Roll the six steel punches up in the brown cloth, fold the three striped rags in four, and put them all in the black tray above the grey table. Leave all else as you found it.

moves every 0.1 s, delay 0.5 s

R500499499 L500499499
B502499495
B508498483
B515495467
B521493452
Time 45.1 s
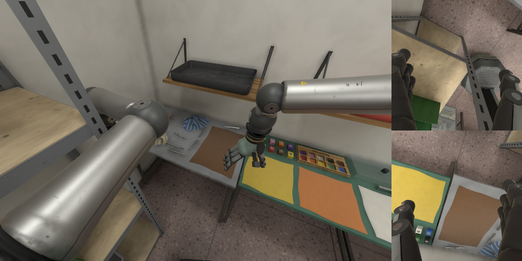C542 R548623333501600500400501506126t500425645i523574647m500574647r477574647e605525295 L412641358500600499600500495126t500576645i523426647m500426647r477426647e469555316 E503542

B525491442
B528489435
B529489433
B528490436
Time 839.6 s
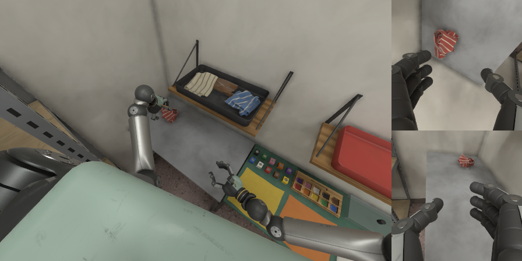C555 R523672310442530576572475565040t500470645i523528647m500528647r477528647e620604236 L447649389502588547464544418075t500547645i523455647m500454647r477454647e453635282 E523554

R500501499 L500500499
R500505499e500506500 L500505499e499506502
R500512499e500513501 L499512499e500513502
R500518499e500519501 L499517499e500518502
R500522500e498522500 L500522499e498520500
R499526499e497524500 L500526499e495521498
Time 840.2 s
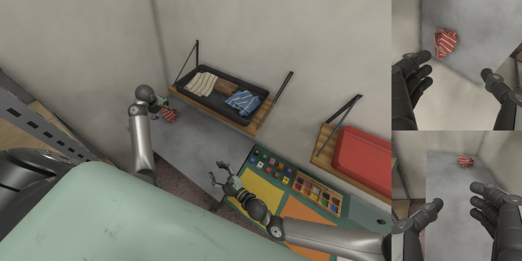C555 R523673310442530576572475565040t500470645i523528647m500528647r477528647e620604236 L448649389502588547464544418075t500547645i523455647m500454647r477454647e453635282 E523554

R499523499e498522501 L499523499e496521499
R499519499e500521501 L499519498e499520501
R500518499e500520500 L500518498e500520501
R500520499e500520500 L500519499e499520501
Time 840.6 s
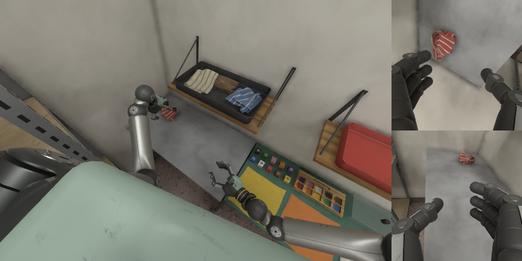C555 R523673310442530576572475565040t500470645i523528647m500528647r477528647e619604236 L448650389502588547464544418075t500547645i523455647m500454647r477454647e453635282 E523554

R500520499e499520501 L500519499e498520501
R499518499e500519501 L500518499e499520502
R499518499e500520501 L500518499e499520502
R500519499e500520500 L500519499e499520502
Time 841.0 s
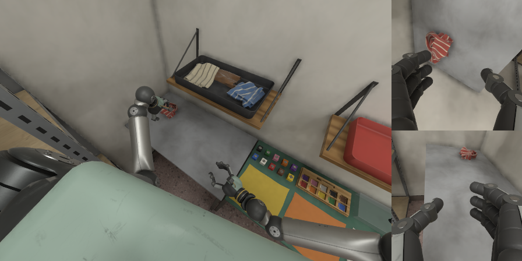C555 R523674310442530576572475565040t500470645i523528647m500528647r477528647e619605236 L448651389502588547464544418075t500547645i523455647m500454647r477454647e452635282 E523554

R500519499e500520500 L499519499e499520501
R500519499e500520501 L499519499e499520501
R499518499e500519501 L500518499e500520502
R499513499e502517501 L500513499e502519504
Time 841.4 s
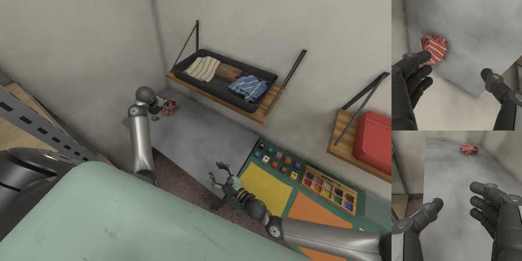C555 R523674310442530576572475565040t500470645i523528647m500528647r477528647e619605236 L448651389502588547464544418075t500547645i523455647m500454647r477454647e452635282 E523554

R500507499e502511501 L500507499e502513504
hold
hold
L499499499
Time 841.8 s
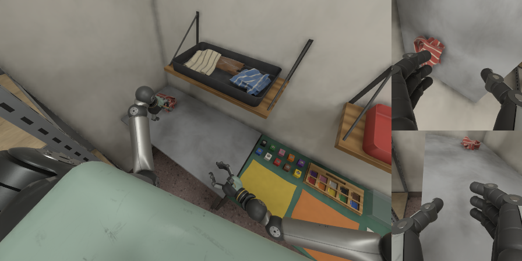C555 R523674310442530576572475565040t500470645i523528647m500528647r477528647e619605236 L448651389502588547464544418075t500547645i523455647m500454647r477454647e453635282 E523554

hold
hold
L502507510499500500500
L504513521498500501500
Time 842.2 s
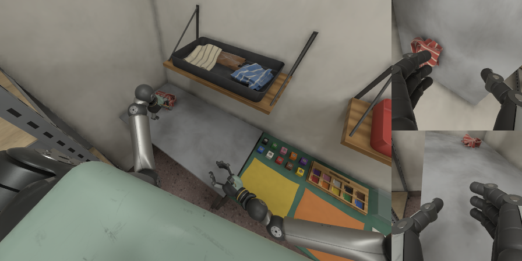C555 R523672310442530576572475565040t500470645i523528647m500528647r477528647e620604236 L448649389502588547464544418075t500547645i523455647m500454647r477454647e454635283 E523554

L504516525497500501500
L504516524497500500500
L505515524498500500500
L504515523498500500500
L502513522498500500500
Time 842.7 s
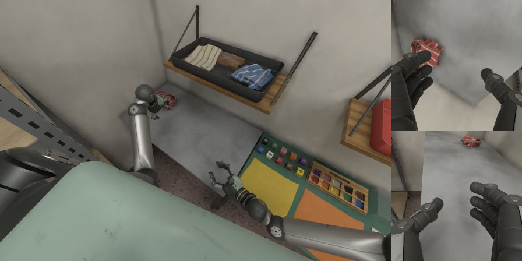C555 R523672310442530576572475565040t500470645i523528647m500528647r477528647e620604237 L448651393502589546464543417075t500547645i523455647m500454647r477454647e449634287 E523554

L501511522499500500500
L498510522499500500500
L497510521499500500500
L497509521499500500500
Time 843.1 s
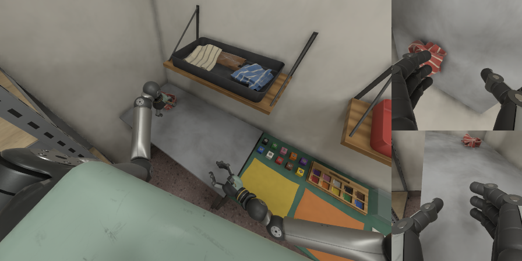C555 R523672310442530576572475565040t500470645i523528647m500528647r477528647e620604236 L450659404501591542463539416075t500547645i523455647m500454647r477454647e444630296 E523554

L497508519499500500500
L498505512
hold
hold
